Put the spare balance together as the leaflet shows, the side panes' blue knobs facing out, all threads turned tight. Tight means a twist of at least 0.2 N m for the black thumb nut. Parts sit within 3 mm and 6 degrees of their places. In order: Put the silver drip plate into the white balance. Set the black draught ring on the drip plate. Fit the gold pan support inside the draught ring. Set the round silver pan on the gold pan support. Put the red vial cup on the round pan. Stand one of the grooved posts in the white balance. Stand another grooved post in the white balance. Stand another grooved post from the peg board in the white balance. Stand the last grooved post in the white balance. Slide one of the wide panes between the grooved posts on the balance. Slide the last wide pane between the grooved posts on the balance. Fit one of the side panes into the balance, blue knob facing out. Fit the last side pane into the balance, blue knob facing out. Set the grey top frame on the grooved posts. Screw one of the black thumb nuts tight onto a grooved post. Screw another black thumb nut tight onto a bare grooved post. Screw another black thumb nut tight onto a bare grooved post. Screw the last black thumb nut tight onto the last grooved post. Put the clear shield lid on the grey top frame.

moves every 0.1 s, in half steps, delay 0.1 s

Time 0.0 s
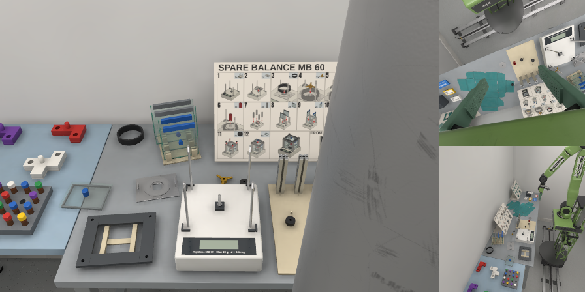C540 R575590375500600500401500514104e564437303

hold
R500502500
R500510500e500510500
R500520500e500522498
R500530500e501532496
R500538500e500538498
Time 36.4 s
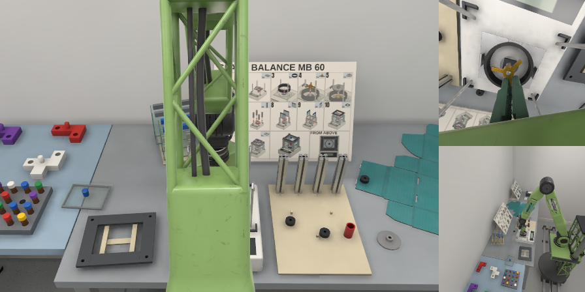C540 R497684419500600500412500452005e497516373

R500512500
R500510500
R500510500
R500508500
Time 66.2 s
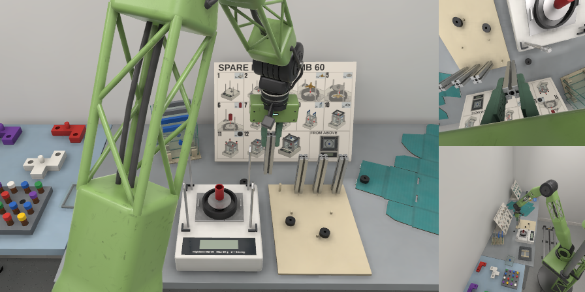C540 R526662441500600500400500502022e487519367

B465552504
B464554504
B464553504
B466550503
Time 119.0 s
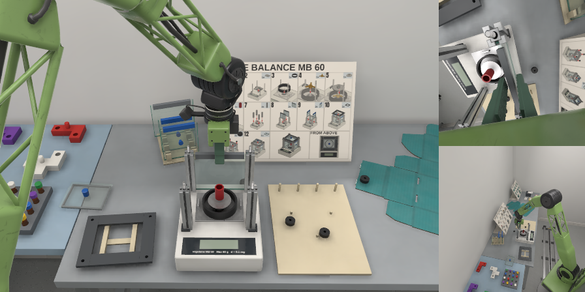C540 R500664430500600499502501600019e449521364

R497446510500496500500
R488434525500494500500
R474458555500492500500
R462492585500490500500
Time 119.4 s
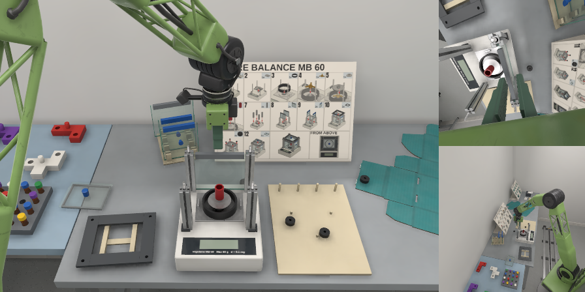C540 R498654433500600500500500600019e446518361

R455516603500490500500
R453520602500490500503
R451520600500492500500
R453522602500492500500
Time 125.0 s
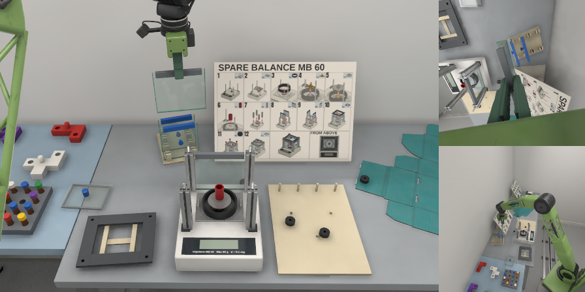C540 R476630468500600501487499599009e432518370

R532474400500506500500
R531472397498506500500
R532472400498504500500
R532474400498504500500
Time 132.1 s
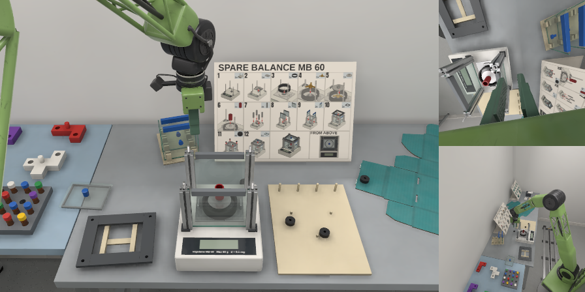C540 R482650445500600500487500599022e436517365

R465510604502492500500
R465512604500492500500
R465520602500492500500
R468530596502492500500
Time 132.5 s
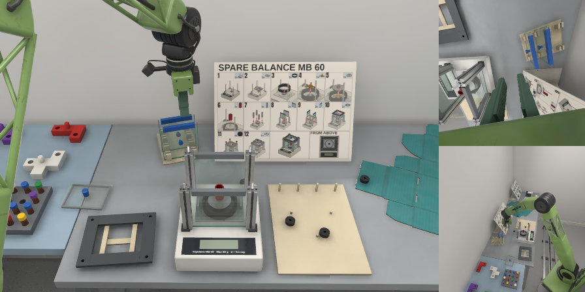C540 R476652464500600499482501598022e435522376

R475552573502492500500
R483566546502492500500
R493558521
R499538506502498500500
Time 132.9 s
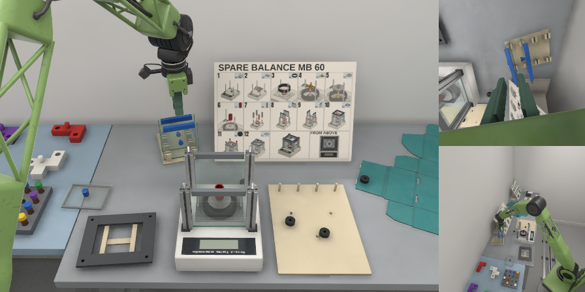C540 R471664478500600500476500597022e436532392

R500518500
R500506500
hold
hold
hold
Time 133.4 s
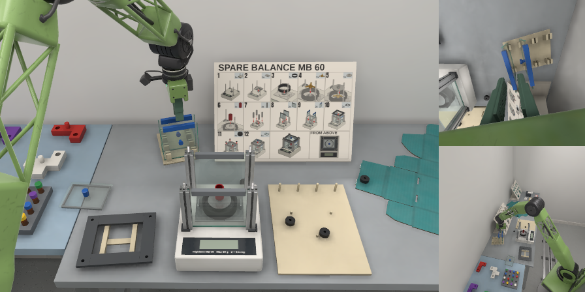C540 R471667478500600501476499597022e436533393

R498506500
R498512498
R497526495
R497536495
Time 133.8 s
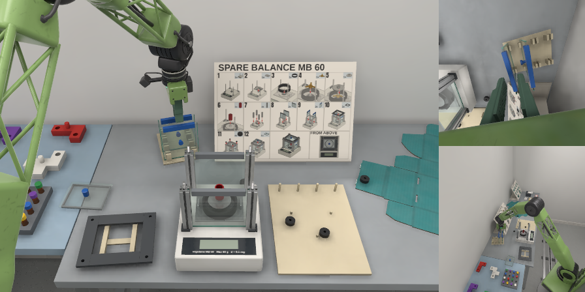C540 R470669478500600501476499597022e436534394

R496542497
R498540500
R500530500
R500518500
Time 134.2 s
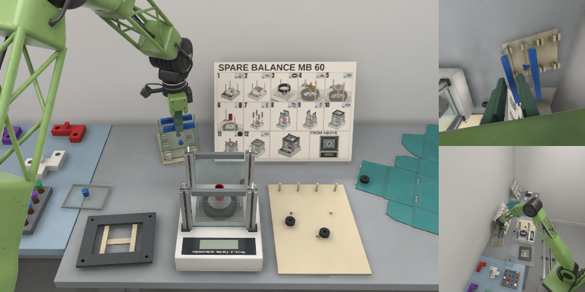C540 R470677477500600501476499597022e437536396

R500508500
hold
hold
R500498498500500500478
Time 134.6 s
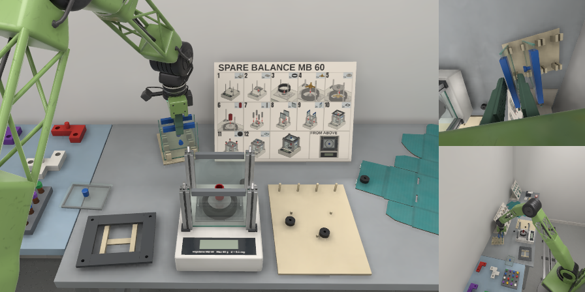C540 R470679477500600501476499597022e438538398

R500500500
R500500500
hold
hold
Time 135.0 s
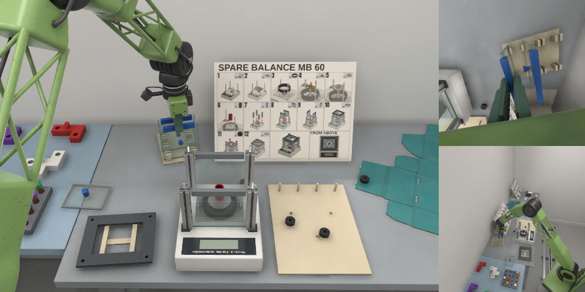C540 R470678477500600501476499597009e438537398

hold
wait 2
R500488500498500500500
R500472500
R500452498500496500500
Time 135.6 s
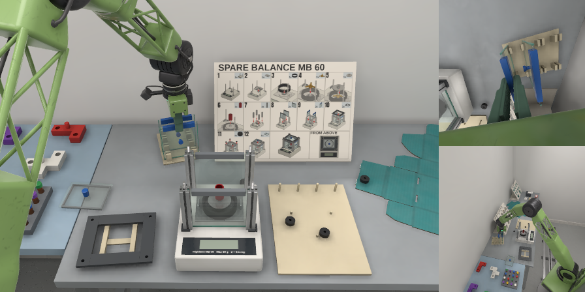C540 R470677478500600500475500597009e438537397

R500434498500492500500
R502414498500482500500
R503404496498472500500
R510400485500466500500
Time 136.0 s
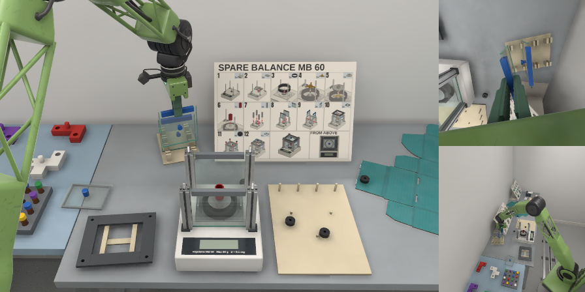C540 R470662477500600501466499594009e435532391

R518404476500462500500
R530414462500462500500
R540426449500462500500
R548442434500464500500
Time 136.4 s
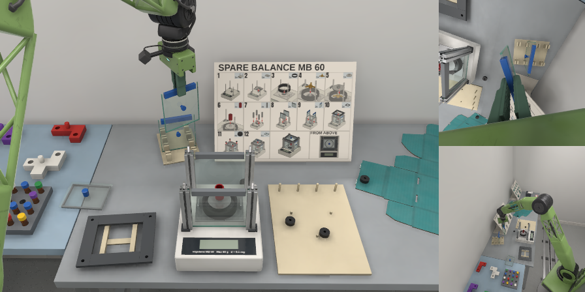C540 R475642471500600501442499581009e433524380

R555452425498464500500
R560462420498464500500
R562468416500466500500
R563470414500468500500
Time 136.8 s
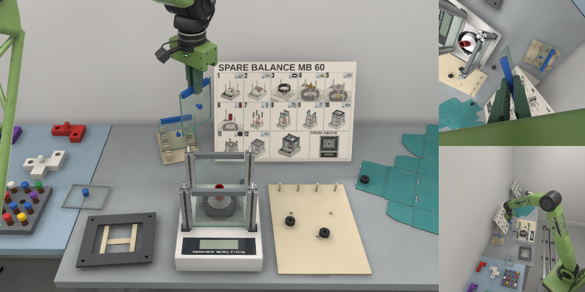C540 R487633455500600500422499563009e436518367

R562470416500466500500
R562472416498466500500
R563470414498466498500
R562470416500466498500
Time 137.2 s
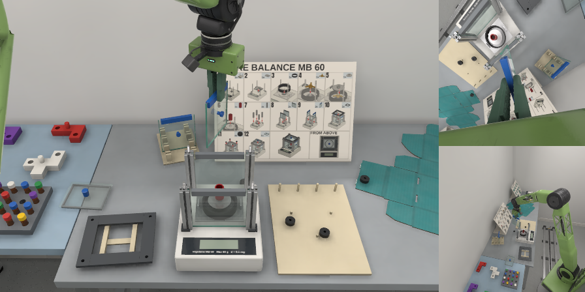C540 R500626437499600500409499542009e439513354

R562470416500466500500
R562476418498466500500
R557486423498466500500
R540516445500470498500
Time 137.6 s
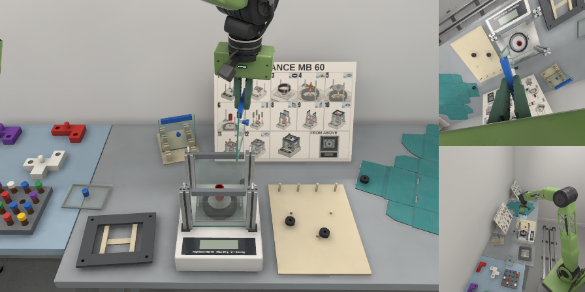C540 R515620417499600501401499514009e442510342

R522548471500474498500
R507550491498484500500
R501536496
R500516500
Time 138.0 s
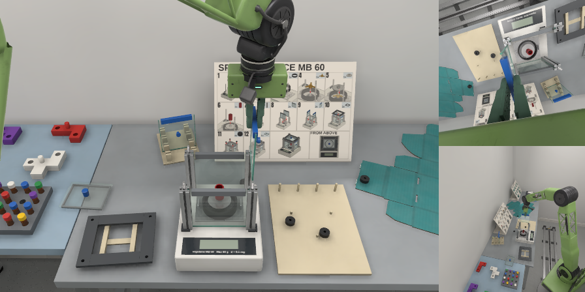C540 R518629413500600500400500502009e445511342

hold
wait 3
R500502500
R498506500500502498500
R498510500
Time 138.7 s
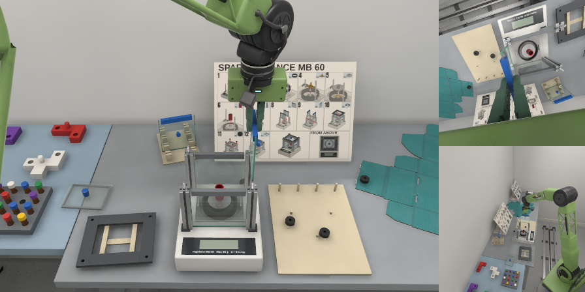C540 R518630413500600500400500502009e446511343

R498510500
R502510500
R502510500
R500508500
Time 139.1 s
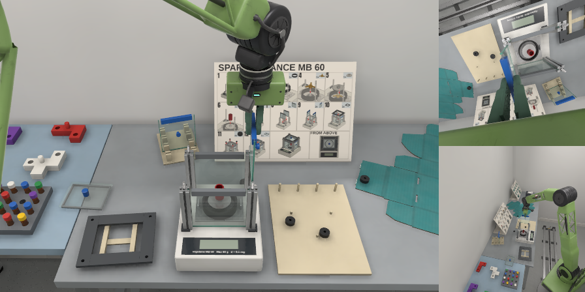C540 R518633413501600500400501503009e446512343

R500508500
R500506500
hold
hold
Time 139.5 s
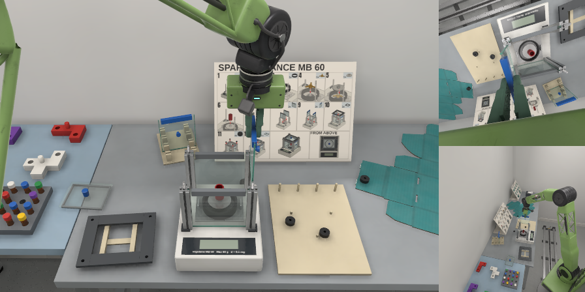C540 R518634413501600500400501503009e447512344

hold
R500510500
R500524500
R500546500
R500564500
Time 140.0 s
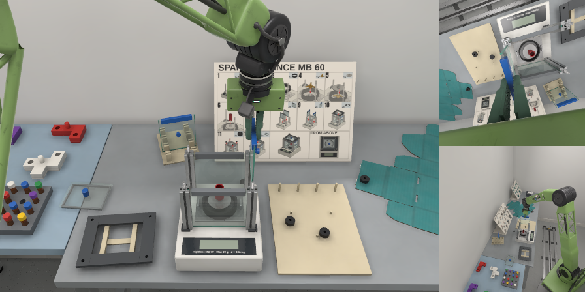C540 R518637413501600500400501503009e448512345

R500576500
R500580500
R500574500
R500564500
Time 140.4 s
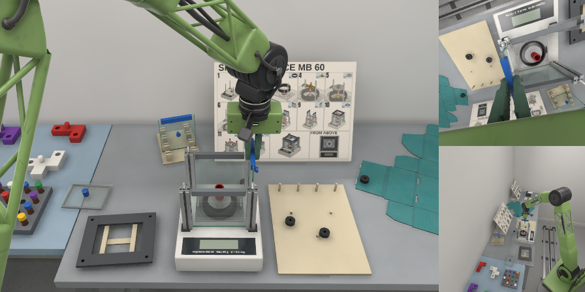C540 R518654413501600500400501503009e455517352

R500546500
R500532500
R498520500
R500516500
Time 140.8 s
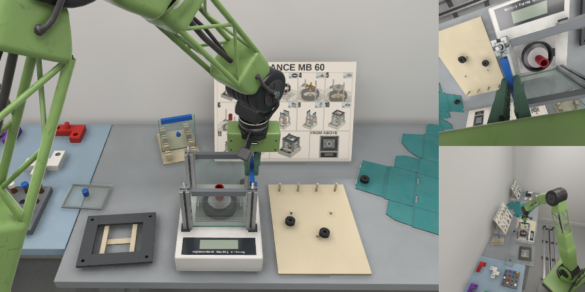C540 R518663413501600500400501503009e458520355

R500510500
hold
hold
R500500500
hold
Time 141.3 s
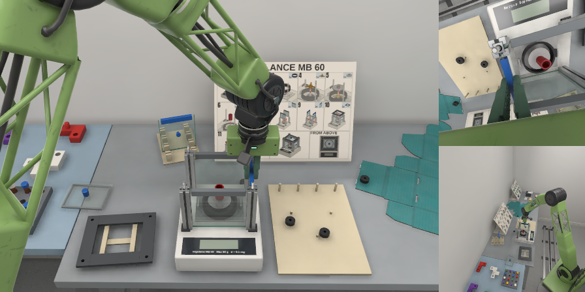C540 R518665413501600500400501503009e459521356

hold
hold
R500500500500500500510
hold
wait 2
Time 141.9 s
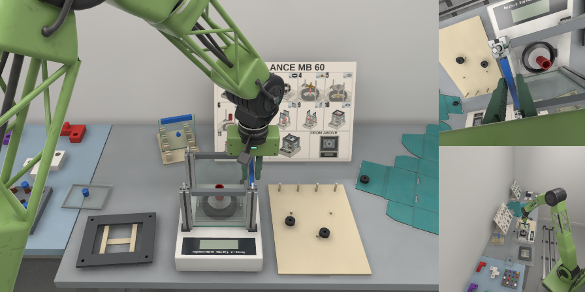C540 R518665413501600500400501503019e459521356

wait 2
R500488500
R500472500500498500500
R498444502500486500500
R495426509500470500500
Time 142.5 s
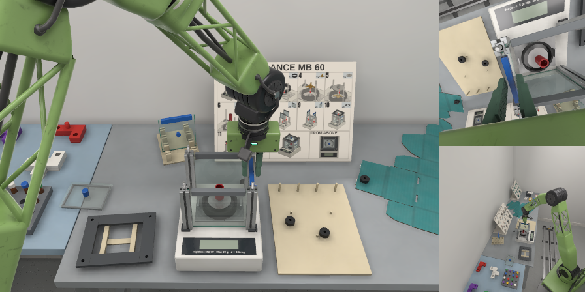C540 R518661413501600500400501501019e458520354

R482430528500452500500
R467452550500440500500
R453486572500438500500
R445510585500442500503
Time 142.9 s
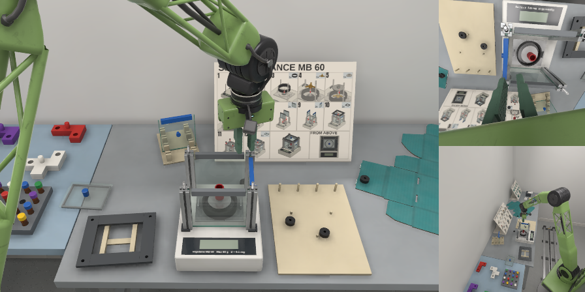C540 R511648423501600501408501460019e449516354

R442524593500444500500
R441528591500444500500
R441524591502444500500
R441526591502444502500
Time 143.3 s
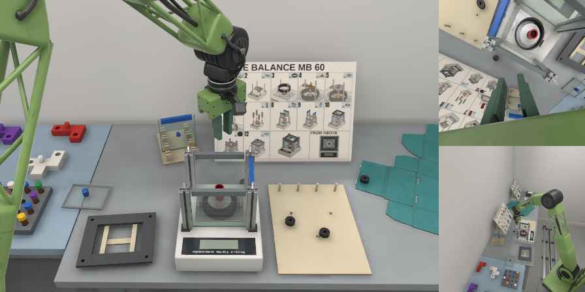C540 R499653442501600501433501426022e446520366

R441526591500446502500
R443526591500446500500
R441526591500446500500
R441526591502444500500
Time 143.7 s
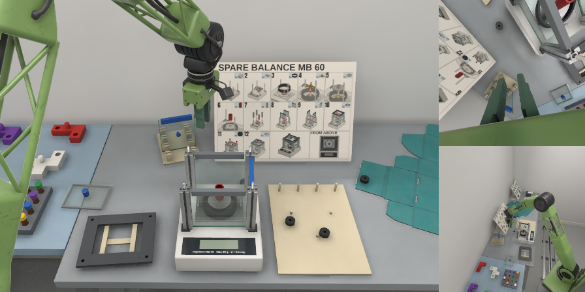C540 R487658459500600500463500407022e443525377

R441524591502444500500
R443524589500446500500
R446524583500450500500
R453522574502456500500
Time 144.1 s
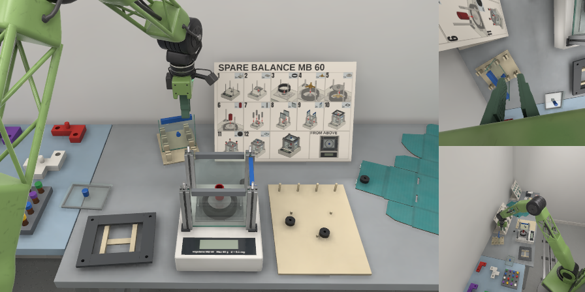C540 R475664478500600500503500400022e438532390

R466514554502468500500
R479510533502480500500
R490504515502490500500
hold
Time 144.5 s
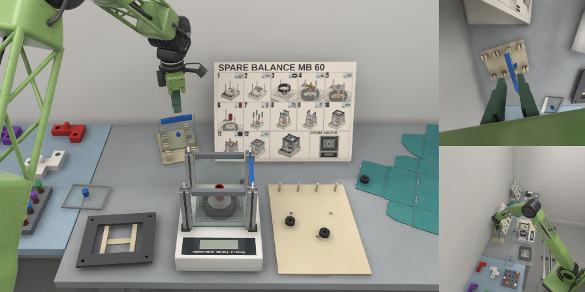C540 R468666488500600500524500403022e435538399

R500500500500500500500
hold
R500500500
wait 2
R500506500
R498514498
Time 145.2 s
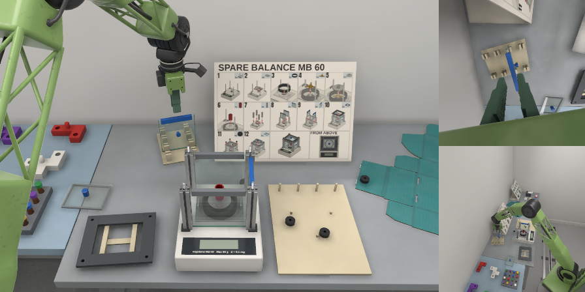C540 R468667488500600501525501403022e435538399

R499526496
R499536496
R498542498
R498540500
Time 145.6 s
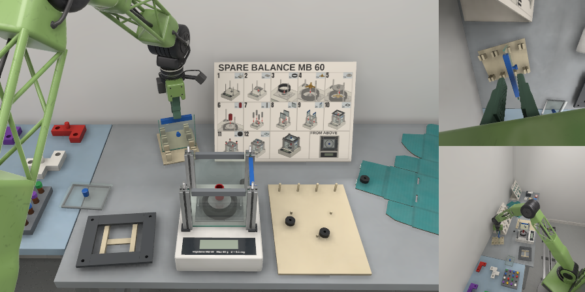C540 R468673488500600500525501403022e435539401

R500528500
R500518500
R500510500
hold
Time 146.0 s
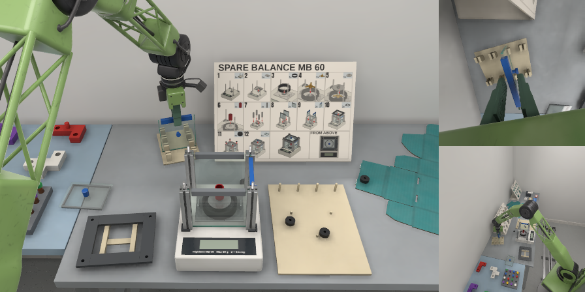C540 R467678488500600501525501403022e436542403

R500500500
R500498500500500500478
hold
hold
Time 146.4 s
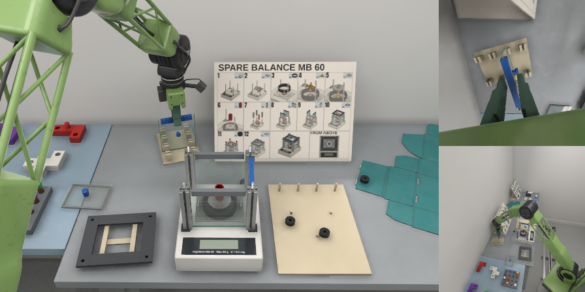C540 R467678488500600501525501403013e436542404

hold
hold
hold
hold
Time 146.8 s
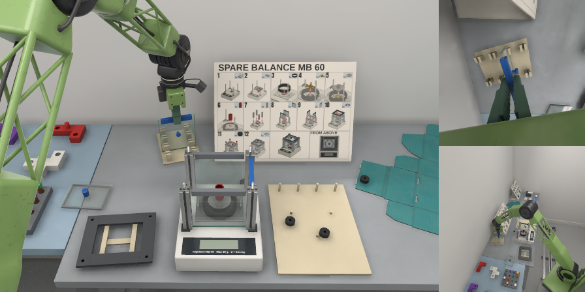C540 R467679488500600501525501403009e436542404

hold
R500488498
R500474498
R500452498498504500500
R500438500498510500500
R500418500498524500500
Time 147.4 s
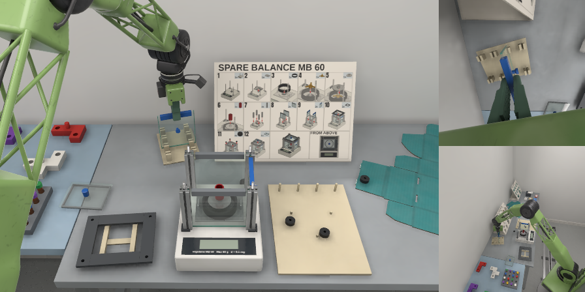C540 R467673488500600501524501403009e436540401

R500402500500538500500
R501394496500544500500
R501392492500548500500
R503398478500552500500
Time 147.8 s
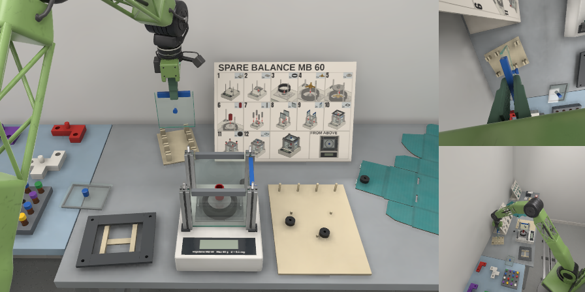C540 R468654487500600500500500400009e433533393

R505404462500556500500
R511416439500558500500
R515434421500558502500
R517454406500554502500
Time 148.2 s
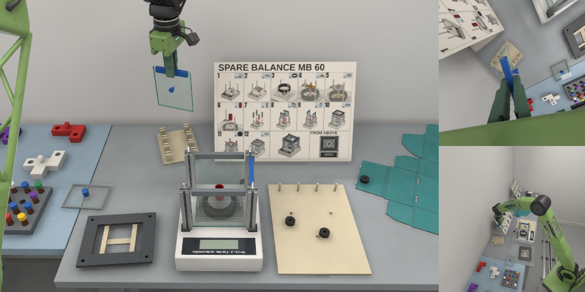C540 R469632477500600501455501411009e430521376

R516468399498550500500
R517478397498548500500
R517482395500546500500
R517482393500546500500
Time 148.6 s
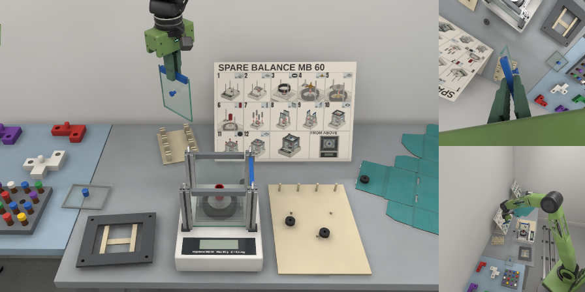C540 R473626459500600500428500430009e428514363

R517482395498546500500
R517482397498546500500
R517482395498546500500
R517482393500546500500
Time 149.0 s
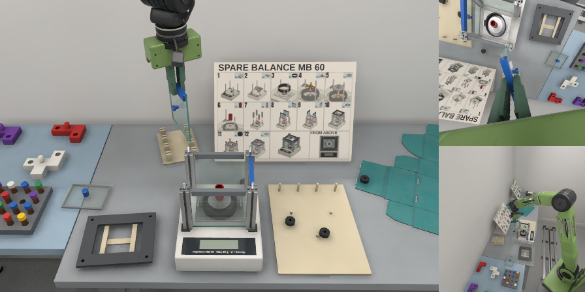C540 R477622434500600501407500463009e425506342

R518492402500548502500
R512522427498546502500
R508552459498538500500
R502554484498522500500
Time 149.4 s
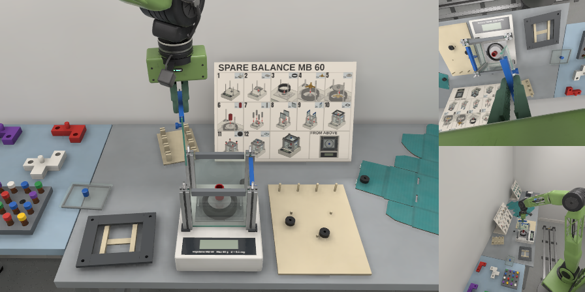C540 R480622416499600501400500492009e423503333

R501536494
R500516502
R500506502
hold
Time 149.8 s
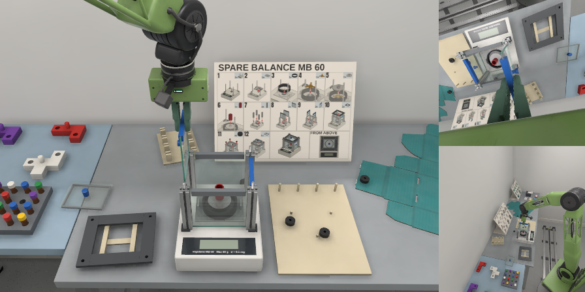C540 R481630414500600500400500502009e425504335

R500500500
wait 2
R500502500
R500506500
R500508500500502500500
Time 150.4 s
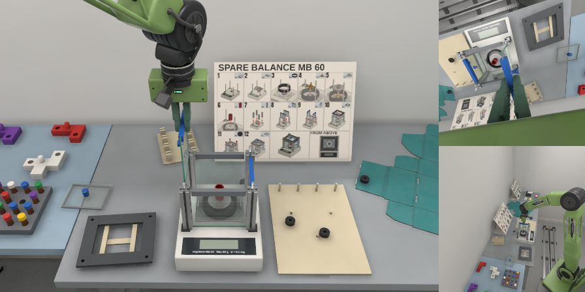C540 R481630414500600500400500502009e425504335

R500510500
R500510500
R500510500
R500510500
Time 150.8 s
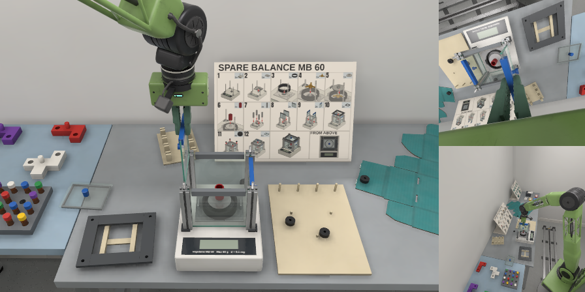C540 R481633414500600500400500503009e426504336

R500508500
R500506500
hold
hold
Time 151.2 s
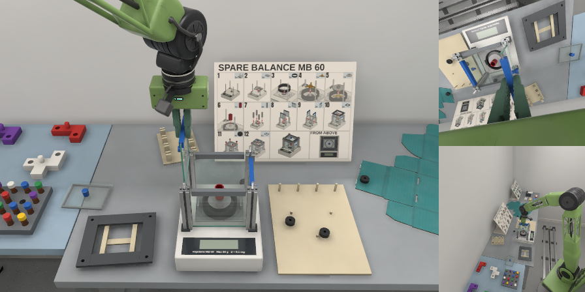C540 R481634414500600500400500503009e426505337

hold
R500510500
R500524500
R500546500
R500564500
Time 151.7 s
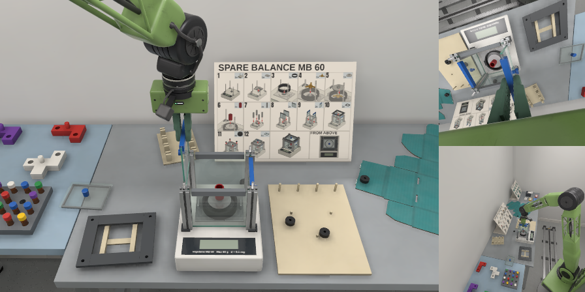C540 R481638414500600500400500503009e427505338

R500576500
R500580500
R500572500
R500564500
